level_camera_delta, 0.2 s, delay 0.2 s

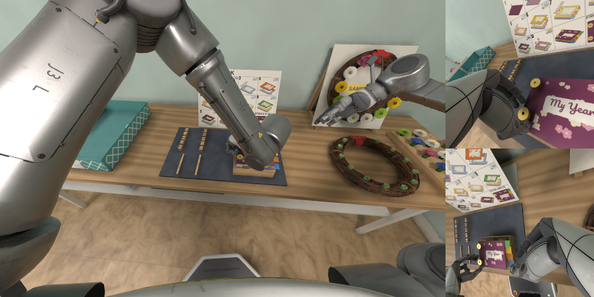R 346 330 429, -83 35 -43, 5 82 57, 5, tips 16 35 135, 17 66 135, 7 47 80, -11 44 71. L 65 462 375, 0 100 1, 67 0 -74, 32, tips 15 -27 134, 25 -75 136, 7 -75 135, -11 -43 71. Base. Head -3 48. Camera 565, 0 75 67, 100 0 0

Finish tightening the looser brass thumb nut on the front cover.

R500499499500500500501t500500500i500500500m500500500r500500500 L502501499500495500501t500500500m500500500r500500500 B500500500
